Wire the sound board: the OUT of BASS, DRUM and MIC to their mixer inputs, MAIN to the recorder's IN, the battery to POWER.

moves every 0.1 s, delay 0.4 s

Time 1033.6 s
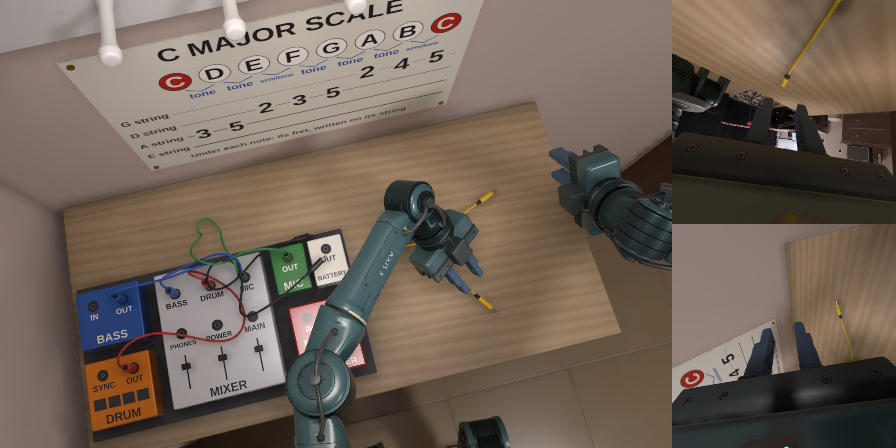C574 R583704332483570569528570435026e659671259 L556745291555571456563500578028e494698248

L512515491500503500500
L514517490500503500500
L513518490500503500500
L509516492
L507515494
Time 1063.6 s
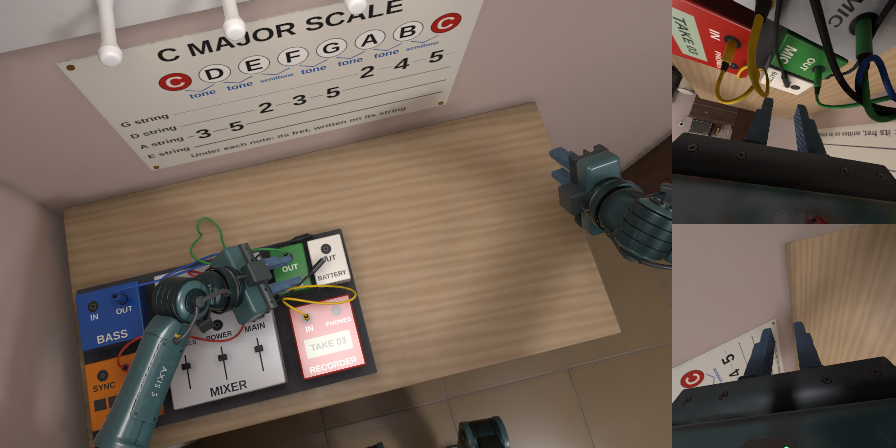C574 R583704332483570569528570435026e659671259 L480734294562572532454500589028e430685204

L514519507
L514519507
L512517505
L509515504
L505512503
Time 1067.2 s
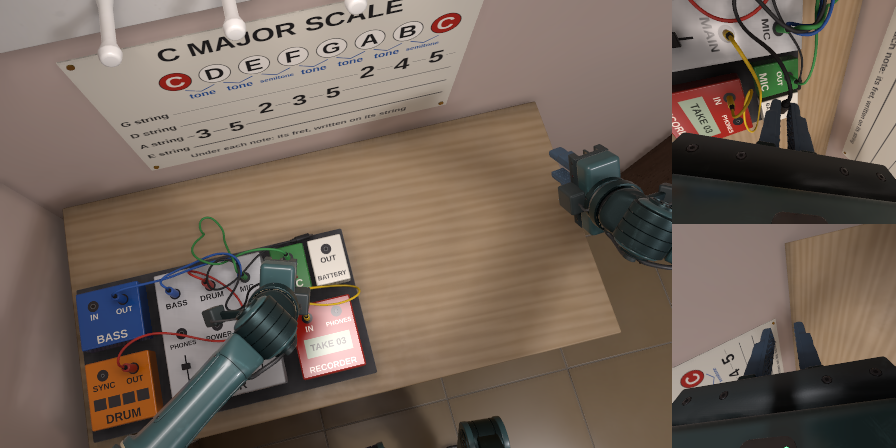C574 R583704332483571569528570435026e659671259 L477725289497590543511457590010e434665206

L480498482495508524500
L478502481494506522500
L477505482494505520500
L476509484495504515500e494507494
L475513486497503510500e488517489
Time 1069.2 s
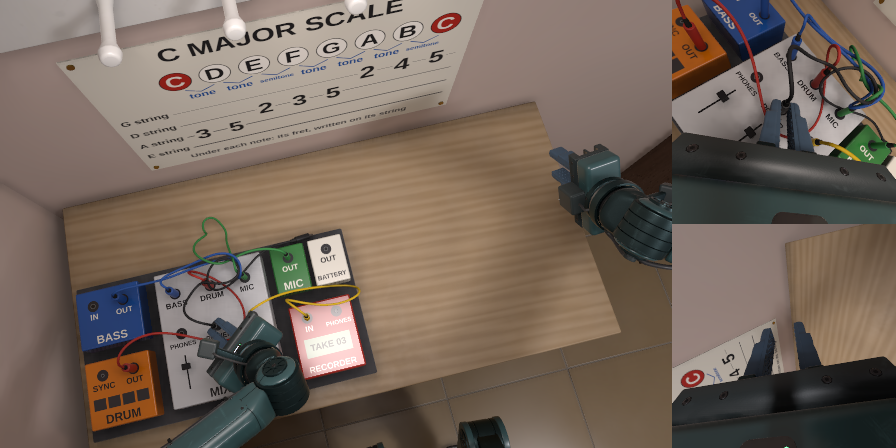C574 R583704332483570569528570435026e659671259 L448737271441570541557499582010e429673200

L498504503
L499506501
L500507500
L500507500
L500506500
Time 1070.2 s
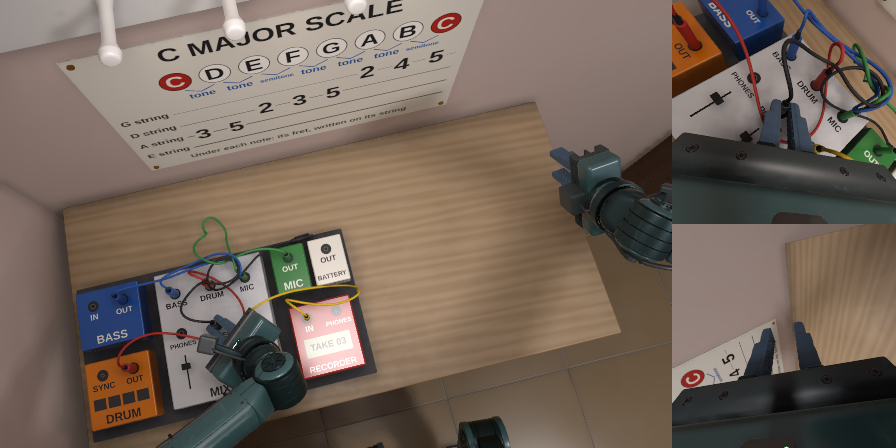C574 R583704332483570569528571435026e659671259 L447740273441569541557500582010e430674202

L501512500498500498500
L501515499498500497500
L501517499498501496500
L502515499
hold
hold
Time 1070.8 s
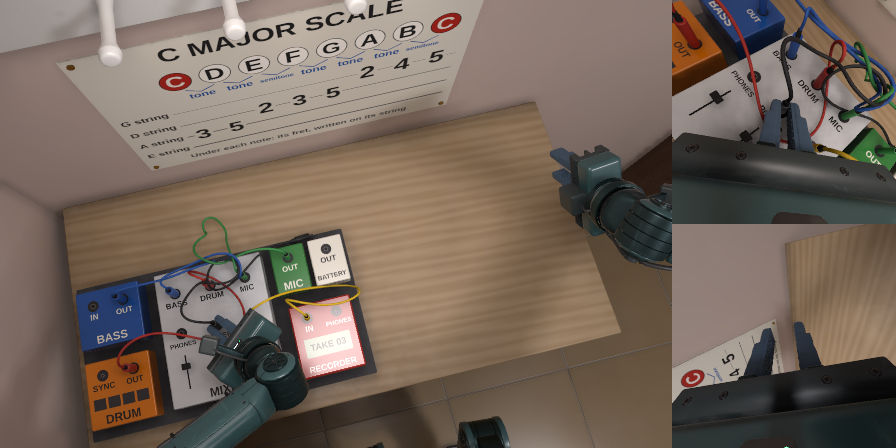C574 R584704331483570569528571435026e659671259 L447741272440569541556500583010e430674202

hold
hold
L501509499
L501506500498501498500
L501502500
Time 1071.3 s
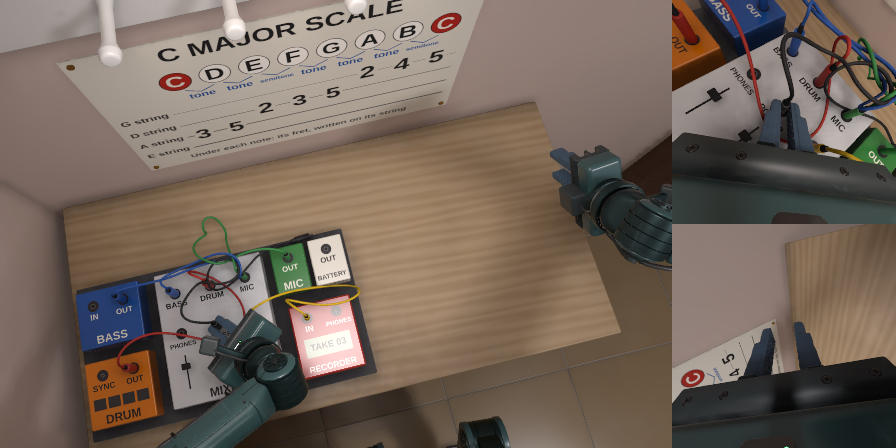C574 R584704331483570569528571435026e659671259 L447742272440569541556499583010e430675202

L500499500499500499500
L500498500500500500500
hold
hold
L500498500500500500518
hold
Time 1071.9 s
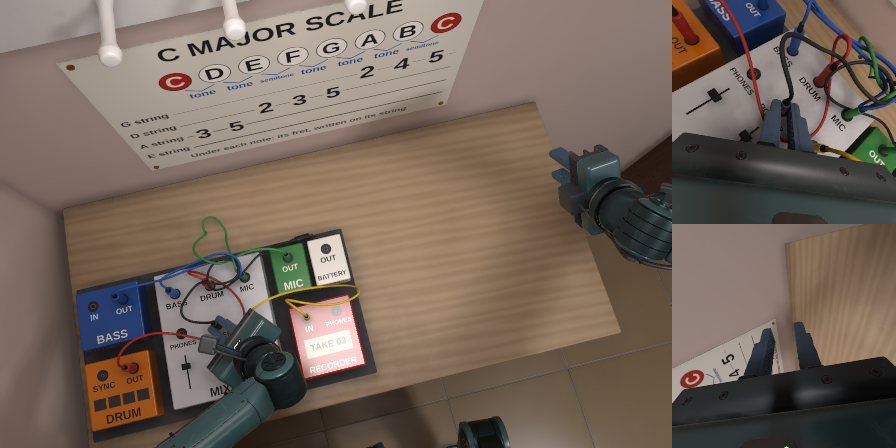C574 R583704332483571569528570435026e659671259 L447742272441570540557500582010e430675202

hold
hold
L500501500
hold
hold
hold
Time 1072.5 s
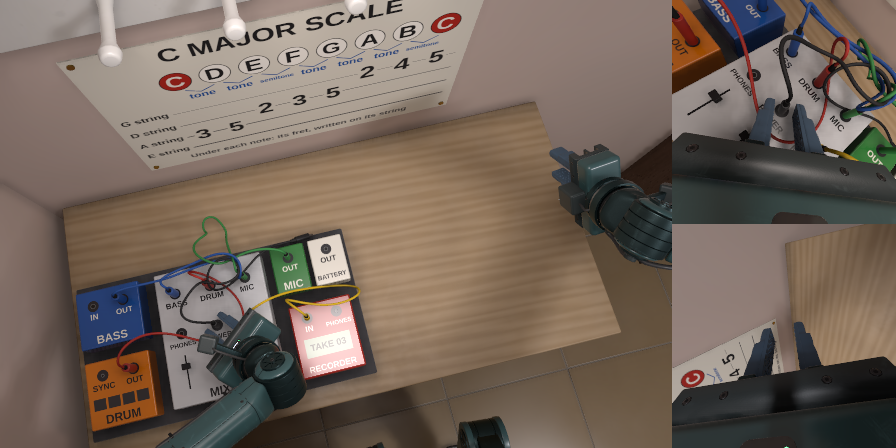C574 R583704332483570569528570435026e659671259 L447742272441570540557500582028e430674202

L501499499
L503497498
L506492497
L509487494
L511481492
L513474490e502488498
L514468490500500499500e502485496
L514465492501499497500e502483494
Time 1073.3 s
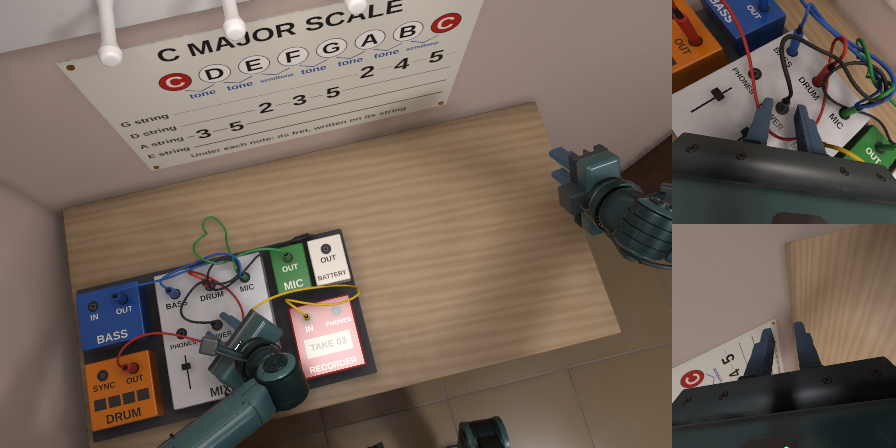C574 R583704332483571569528570435026e659671259 L448740272441570540557500582028e430674202

L512467496501497493500e501486493
L510470502500495488500
L509475509500493483500
L510481518501491479500
L511487526500489477500
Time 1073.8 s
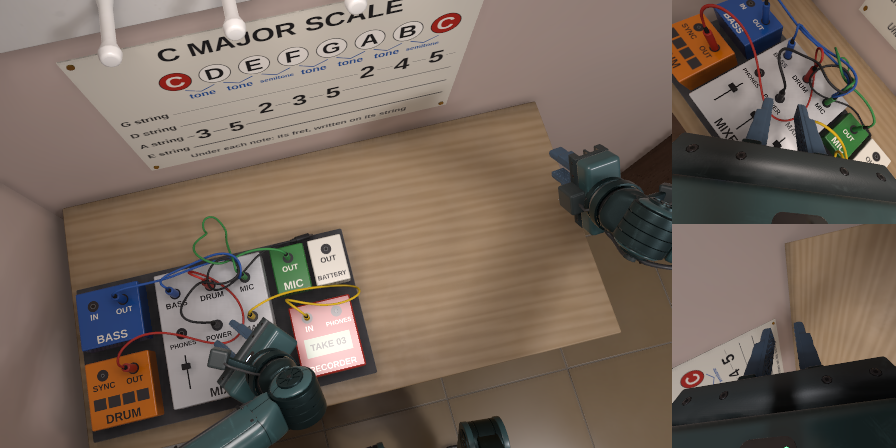C574 R583704332483571569528570435026e659671259 L456725267443571541556498583028e430667199

L513491532499488476500
L514496536498488476500
L515501539497488477500
L515506541495488478500
L516511542494487478500
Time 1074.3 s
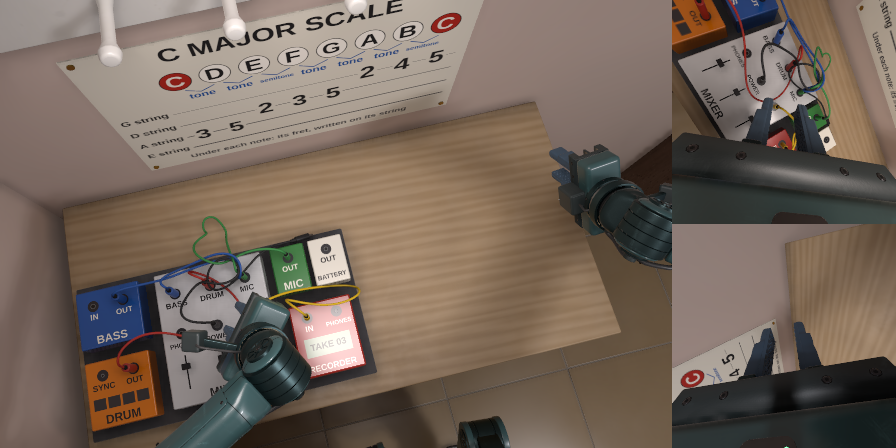C574 R583704332483570569528570435026e659671259 L462712276467588533536480591028e432663202

L516518541494486479500
L515524538492486479500
L514530533491487480500
L513535527491488482500
L511537520492490485500
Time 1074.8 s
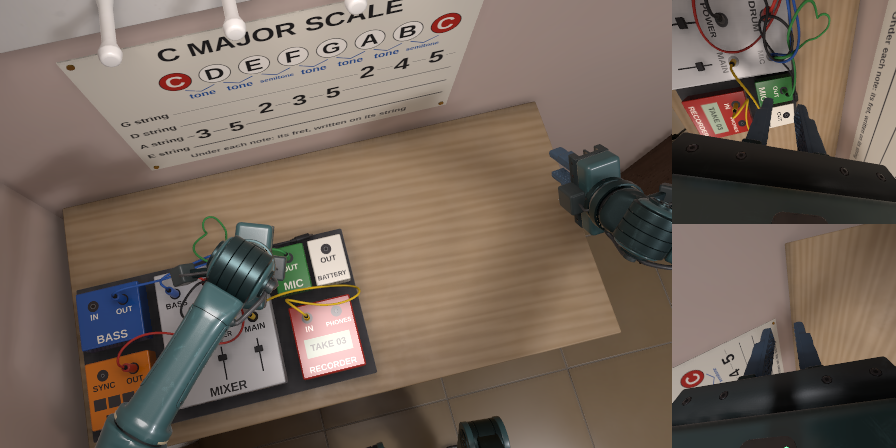C574 R583704332483570569528570435026e659671259 L470714296498598522506478597028e439666216

L508535514494492489500
L506528509496495493500
L503519505
L501510502
L500504500500500500500
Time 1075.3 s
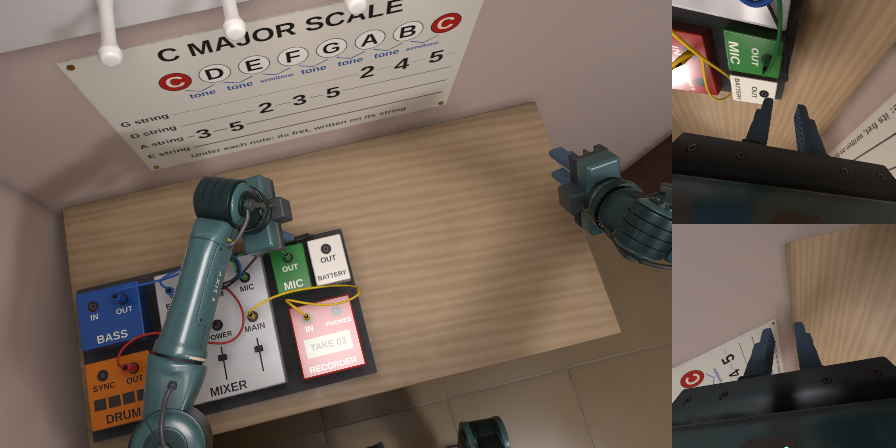C574 R583704332483571569528570435026e659671259 L477731312529595509478498597028e452678233

hold
hold
hold
L502503501500500500488
L506507502
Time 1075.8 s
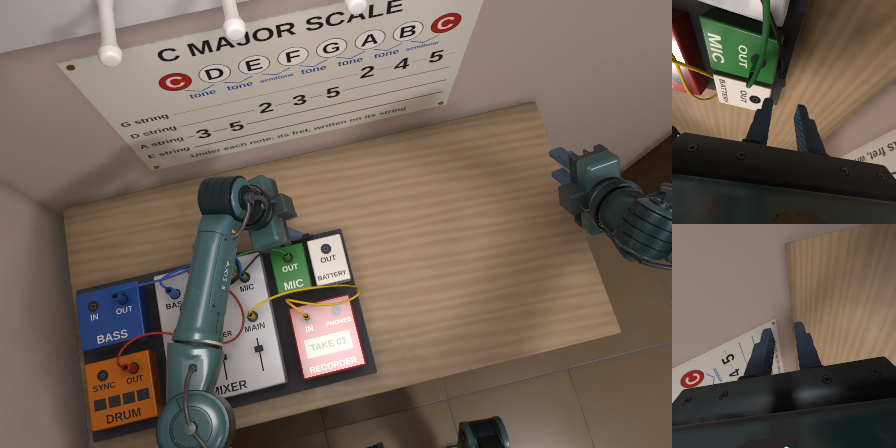C574 R583704332483570569528570435026e659671259 L479740315535593507473503596028e457684236

L510511503501501501500
L511514504
L510515504501501500500
L508515503
L505514501
L502512499
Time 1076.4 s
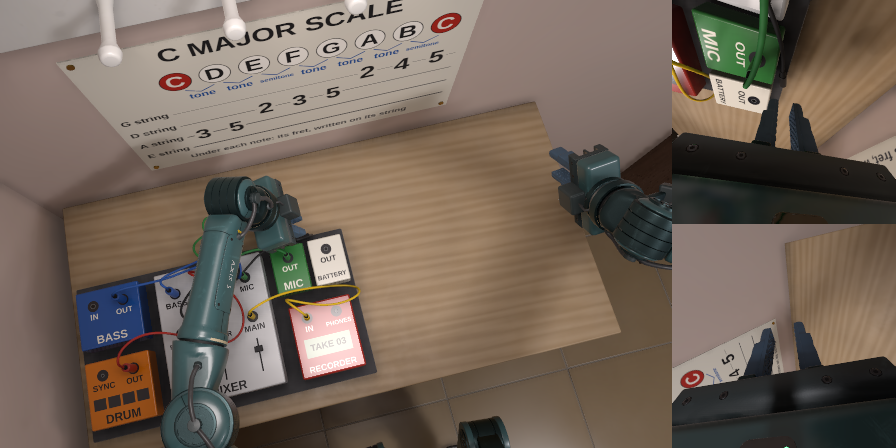C574 R583704332483571569528570435026e659671259 L482743315535593507474503596016e458686237

L501510498
L500509498
L498508498
L497507499
L496505499
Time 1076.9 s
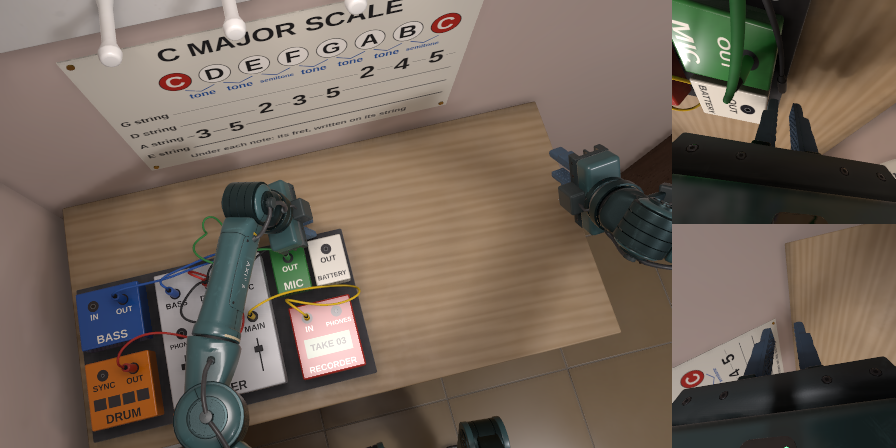C574 R583704332483570569528570435026e659671259 L485751316535593507475502597016e460690238

L494502499
L492500498
L491500498
L493500499
L496501499
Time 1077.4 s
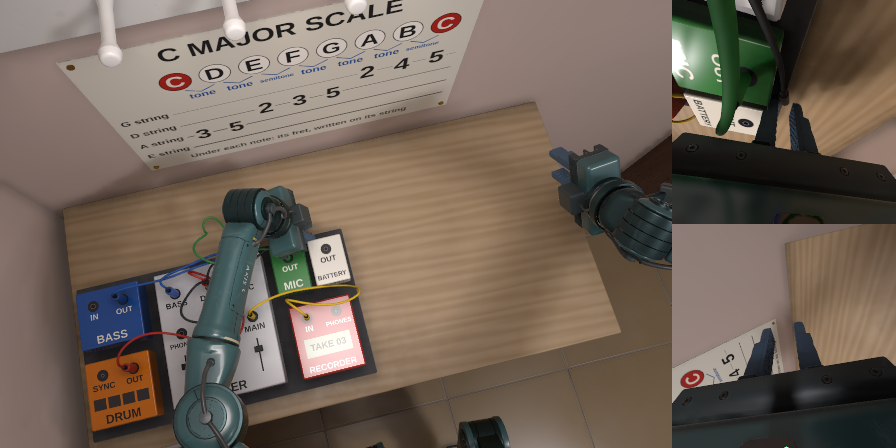C574 R583704332483570569528570435026e659671259 L485755315535593507475502597016e459692237

L498501499
L499500500
hold
hold
L500498500
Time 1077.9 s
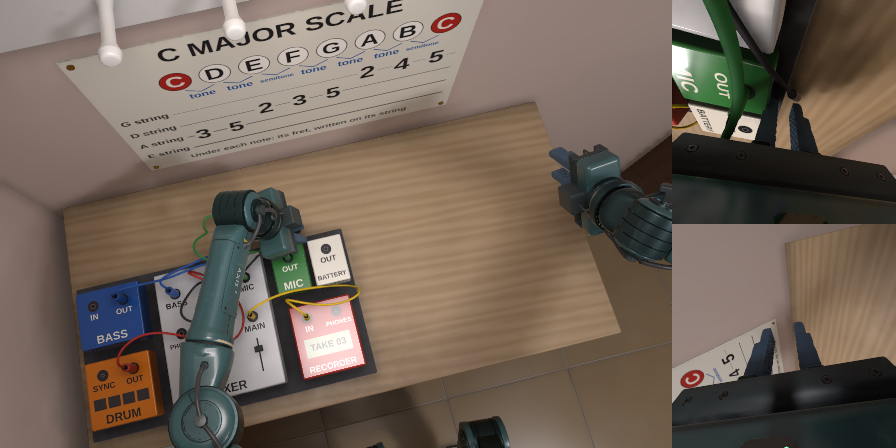C574 R583704332483570569528570435026e659671259 L481755315535593507475502597016e458692236

L500496501
L497494502501497501500e497492499
L494492502501493501500
L490491502500488501500
L489494502500486502500
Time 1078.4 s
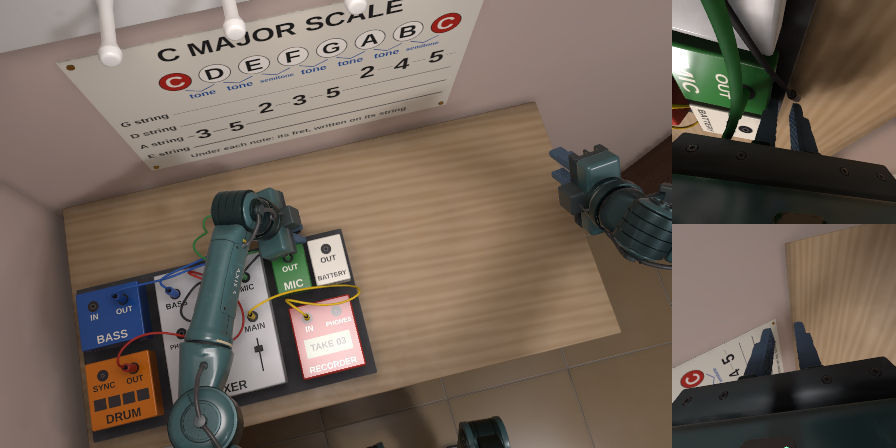C574 R583704332483570569528570435026e659671259 L480754315535593507475502597016e458692236

L491496502500488502500
L493497501500492501500
hold
hold
hold
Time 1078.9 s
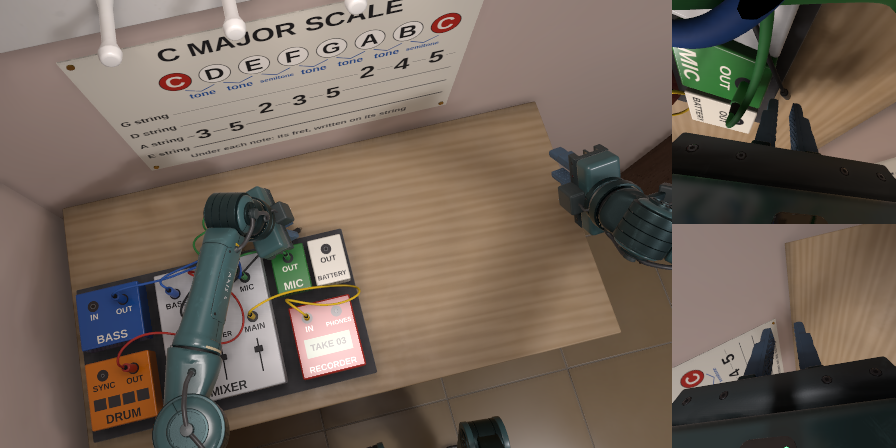C574 R583704332483570569528570435026e659671259 L476750316530594514458500591016e454688234

L501501500498496500505
L501502500496492501500
L501504501493487501500
L502505501491482501500
L503506500490480501500
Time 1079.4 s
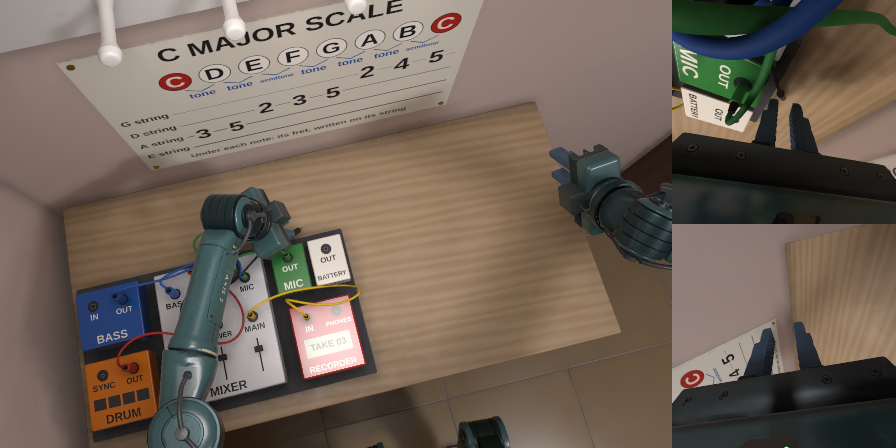C574 R583704332483571569528570435026e659671259 L475750316529595515452500588016e453687233

L503506500490481501500
L502507500493486500500
L502507500496492500500
L502508500
L502508501
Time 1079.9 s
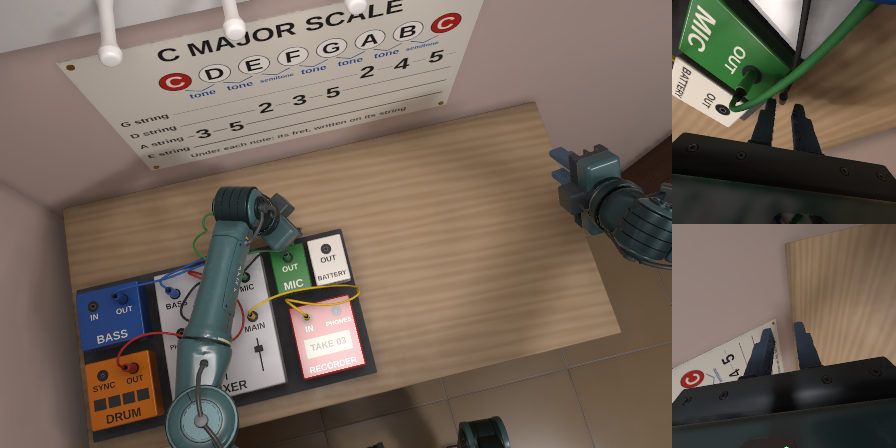C574 R583704332483570569528570435026e659671259 L476752316523597509428511569021e458687237

L501506501
L501504501
hold
hold
hold
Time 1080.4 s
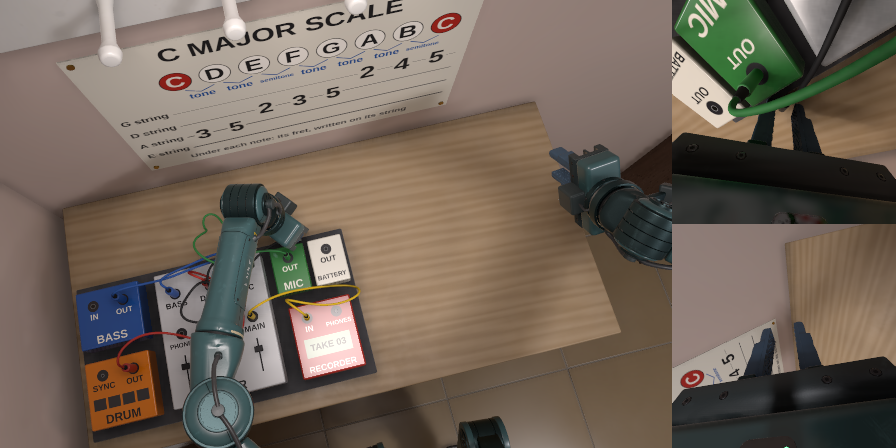C574 R583704332483570569528570435026e659671259 L477756316522597506421515560021e462689239

L500500500500500500479
hold
hold
hold
hold
hold
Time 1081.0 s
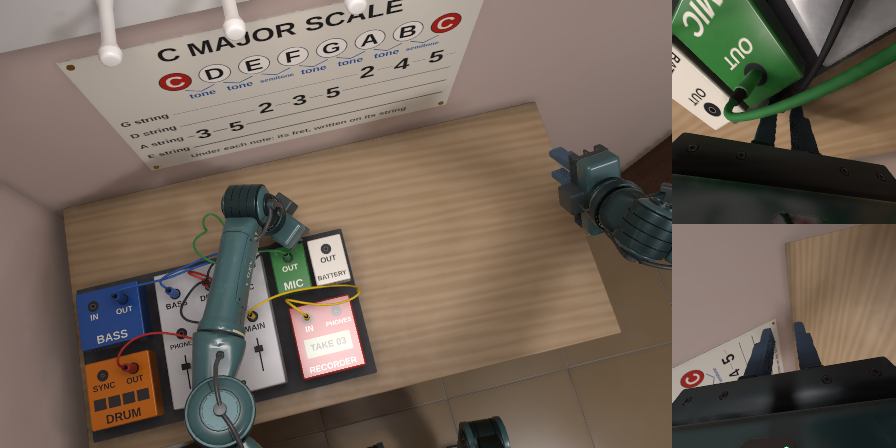C574 R583704332483570569528570435026e659671259 L477757317522597506421514560012e463689240

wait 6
L500497500500500501500
L501494500501501502500
L501490501501503503500
L501487501501505504500
L503486501502509508500
